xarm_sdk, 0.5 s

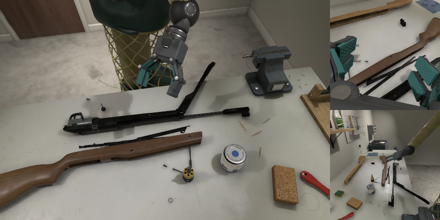R 613 -614 248, 14 -81 -57, -99 -7 -14, 100. Camera 907 -932 739, -37 45 -81, 80 60 -4
arm.set_servo_cartesian([613.3, -614.4, 247.9, -165.7, -54.0, -97.5])
arm.set_gripper_position(762)

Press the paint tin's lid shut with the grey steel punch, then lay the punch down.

arm.set_servo_cartesian([678.2, -608.1, 185.9, -167.7, -36.4, -82.8])
arm.set_gripper_position(539)
